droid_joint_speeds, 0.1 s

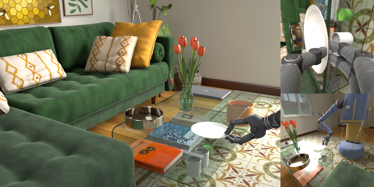R joints 25 56 -95 122 65 -46 -144, 579 -272 18, 86 0 -51, -51 0 -86, 0, tips 0 -10 176, 15 10 178, -15 10 178. Torso joints 391. Camera 210 1015 627, 54 -78 -30, -82 -57 -2

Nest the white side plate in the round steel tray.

[0.02, 0.06, 0.05, 0.17, 0.03, -0.08, -0.12, 1.00, 0.000, 0.000, 0.000, 0.000, 0.000, 0.000, 0.000, 0.000, 0.000, -0.001]
